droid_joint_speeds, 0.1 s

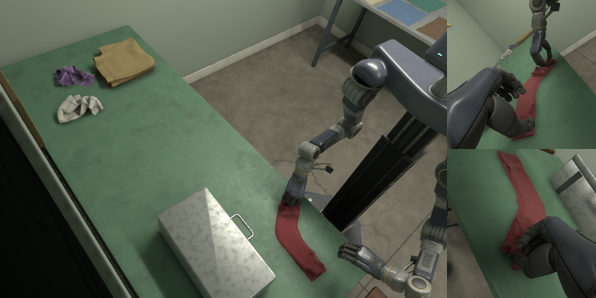R joints 1 -18 -7 112 20 -64 -38, 345 -99 814, 0 0 -100, 78 62 1, 1, tips 17 43 120, 21 59 124, 4 59 124, -13 58 122, -28 60 109. L joints 86 24 -69 92 86 -98 -83, 374 202 912, 8 -43 -90, -17 88 -44, 45, tips 15 -17 124, 21 -77 125, 4 -77 125, -13 -77 121, -28 -79 109. Torso joints 637. Base. Camera 1059 201 2041, -39 -45 -80, -83 55 10

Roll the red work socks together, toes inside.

[-0.01, 0.06, -0.04, -0.03, -0.04, -0.01, 0.06, 1.00, 0.001, 0.010, -0.009, 0.002, -0.011, -0.008, -0.001, -0.013, -0.009, 0.000, -0.015, 0.000, 0.000, 0.000, 0.000, 0.00, 0.00, 0.00, 0.00, 0.00, 0.00, 0.00, 0.53, 0.000, 0.000, 0.000, 0.000, 0.000, 0.000, 0.000, 0.000, 0.000, 0.000, 0.000, 0.000, 0.000, 0.000, 0.000, 0.000, 0.000, 0.000, 0.00]
